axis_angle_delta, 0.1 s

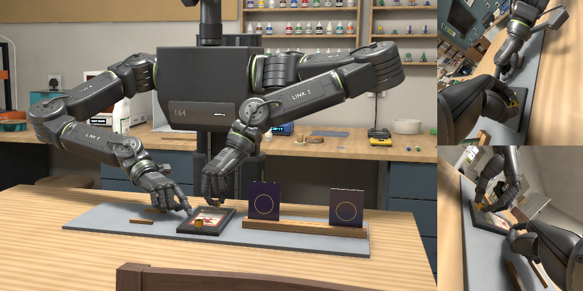R 484 78 5, 26 37 -89, 52 73 45, 0, tips 28 65 79, 24 93 103, 4 34 54, -8 32 50, -19 31 46. L 418 153 37, -1 2 -100, -79 61 2, 9, tips 13 -29 104, 20 -52 105, 4 -50 104, -8 -34 51, -17 -34 46. Base. Camera 1484 536 354, -93 -33 -17, -34 94 0

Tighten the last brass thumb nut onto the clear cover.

right position: 0.1 0.0 -0.6; rotation: -0.87 0.48 -0.09 1.4; thumb: 0.0 0.1 0.0; index: -0.1 -1.4 0.4; middle: 0.0 0.0 0.0; ring: 0.0 0.0 0.1; little: 0.0 0.0 0.0
left position: 0.2 0.1 0.0; rotation: -0.04 -0.01 -1.00 25.0; gripper: 0.0; thumb: 0.0 -1.4 -0.5; index: -0.2 1.2 -0.4; middle: 0.0 0.7 -0.3; ring: 0.0 0.0 -0.1; little: 0.0 0.0 -0.1
base: 0.0 0.0 0.0
